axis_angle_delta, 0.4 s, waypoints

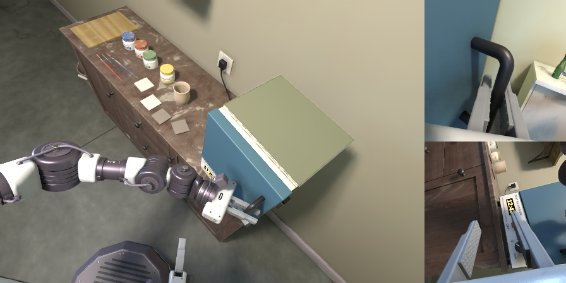R 274 -267 20, 99 13 -5, 5 0 100, 50. L 345 -452 230, -23 -97 1, -97 23 1, 13. Camera 199 -293 798, 51 1 -86, 19 -98 11

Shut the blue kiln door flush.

right position: 0.1 0.3 0.0; rotation: -0.83 -0.06 -0.55 0.1
left position: 0.0 0.3 0.1; rotation: 0.28 -0.56 -0.78 0.8; gripper: 0.0
